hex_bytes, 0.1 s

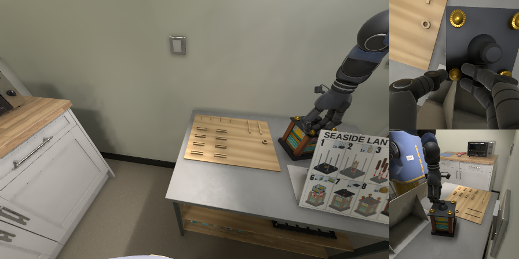R 484 422 458, 0 100 -1, 99 0 12, 23, tips 0 -23 177, 15 22 178, -15 23 178. Base. Camera 611, 0 68 74, 100 1 0

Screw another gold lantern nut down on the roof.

800800800800800800D8C800800800800800800800800800800800800
